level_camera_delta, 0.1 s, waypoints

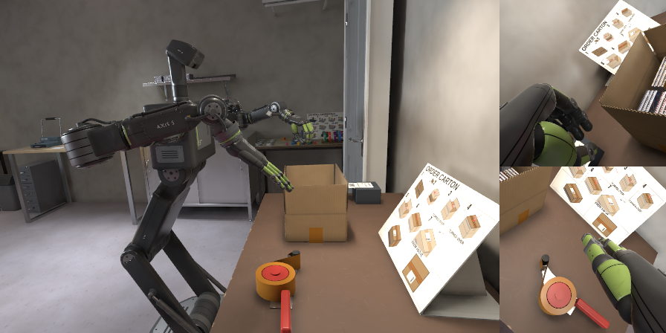R -19 234 731, -18 98 10, 98 17 6, 30, tips 56 104 74, 27 144 97, 4 153 102, -17 145 98, -40 123 85. L 240 223 1364, 24 95 -22, -64 32 70, 11, tips 15 -32 124, 21 -61 125, 4 -56 126, -12 -56 122, -27 -57 109. Base. Camera 528, -2 23 97, 100 7 0

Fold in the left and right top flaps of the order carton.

R553520527501466491499i500500500r499499500l501498501 L511515484503504502489t500493500i500506500m500506500r500505500l500505500 B500499499
